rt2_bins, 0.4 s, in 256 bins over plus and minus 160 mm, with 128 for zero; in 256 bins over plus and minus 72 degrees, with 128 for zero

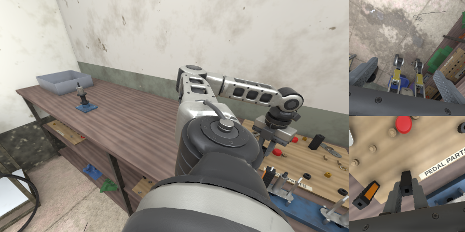R -155 -543 71, 0 -1 -100, -75 66 0, 20. L 452 108 357, 0 0 -100, 0 -100 0, 110. Base. Head -74 32. Camera 64 -87 455, 23 -82 -52, -96 -27 0

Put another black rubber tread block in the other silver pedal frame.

0 114 148 170 128 127 110 231 128 128 128 128 128 128 0 128 128 128 128 128
